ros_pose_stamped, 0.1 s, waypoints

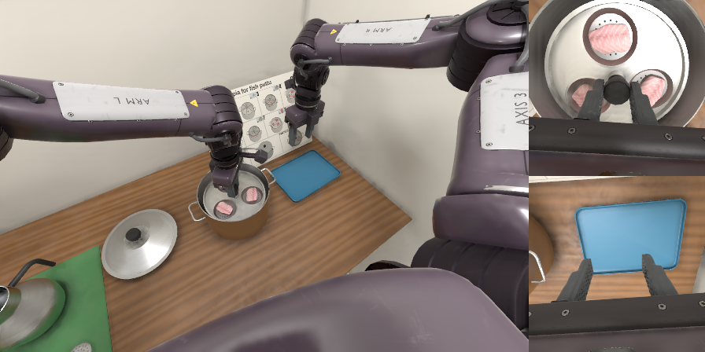R 555 -319 183, 0 0 -100, 23 -97 0, 59. L 472 -64 137, 0 -1 -100, -85 53 0, 30. Base. Camera 125 -29 623, 58 -22 -79, -36 -93 0
right_pose: {position: {x: 0.5555, y: -0.3194, z: 0.1828}, orientation: {x: 0.993, y: 0.117, z: -0.001, w: 0.001}}
right_gripper: {position: 0.0593}
left_pose: {position: {x: 0.4722, y: -0.0644, z: 0.1369}, orientation: {x: 0.484, y: -0.875, z: 0.003, w: 0.003}}
left_gripper: {position: 0.0301}
base: {forward: 0.0000, left: 0.0000, turn_left: 0.000}

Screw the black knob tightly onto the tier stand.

right_pose: {position: {x: 0.5563, y: -0.3196, z: 0.1827}, orientation: {x: 0.993, y: 0.117, z: 0.002, w: 0.003}}
left_pose: {position: {x: 0.4719, y: -0.0637, z: 0.1325}, orientation: {x: 0.165, y: -0.986, z: 0.000, w: 0.003}}
left_gripper: {position: 0.0201}
base: {forward: -0.0001, left: 0.0001, turn_left: 0.000}
